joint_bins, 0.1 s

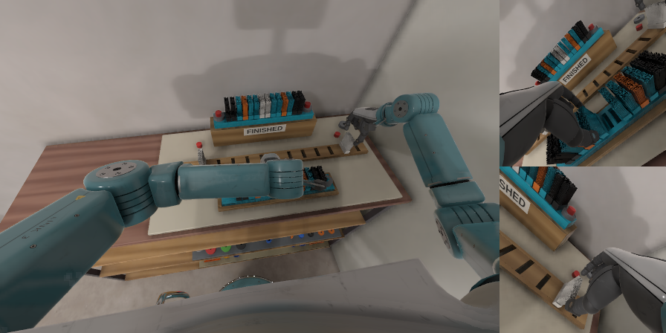R joints 28 39 -2 86 40 -69 -1, 549 -439 880, 0 0 -100, 100 0 0, 38, tips 15 11 125, 15 83 126, 6 44 74. L joints 66 -7 -92 90 22 -96 95, 412 -116 875, 2 0 -100, -100 -1 -2, 31, tips 15 -15 124, 15 -77 125, 6 -45 63. Torso joints 326. Base. Camera 133 -11 1370, 56 -9 -82, -15 -99 0

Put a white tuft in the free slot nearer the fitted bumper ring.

127 127 128 126 128 131 127 88 128 128 128 128 128 128 128 128 128 128 128 128 128 128 127 128 87 128 129 128 128 127 128 128 128 128 128 128 128 128
